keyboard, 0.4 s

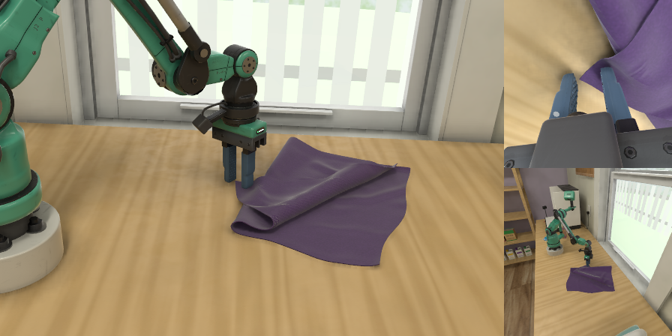R -4 407 790, 2 100 -2, 78 -3 -62, 23. Camera 420, 2 44 90, 100 -4 0

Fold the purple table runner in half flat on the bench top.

> d3 r1 s1 x6
